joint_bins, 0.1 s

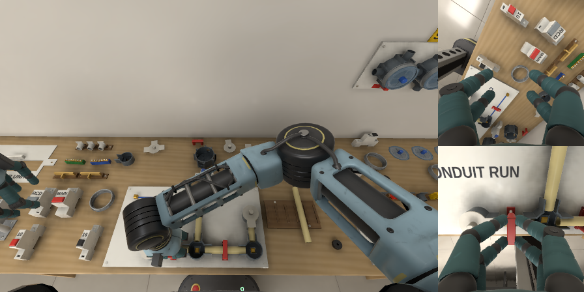R joints 75 -12 -106 100 73 -80 -155, 220 129 917, 0 0 -100, 0 -100 0, 7, tips 19 -11 131, 19 12 131, -19 12 130, -19 -11 131. L joints 67 113 -67 128 -82 85 48, 299 444 1072, 0 0 -100, 85 53 0, 51, tips 18 33 131, 19 -33 131, -19 -33 131, -19 33 131. Torso joints 783. Base. Head 0 52. Camera 127 3 1476, 61 0 -79, 0 -100 0

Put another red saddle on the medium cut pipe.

126 128 126 126 126 130 128 0 128 128 128 128 128 128 128 128 128 128 128 128 128 128 128 128 128 128 128 117 128 128 128 128 128 128 128 128 128 128 128 128 128 128 128 128 128 128
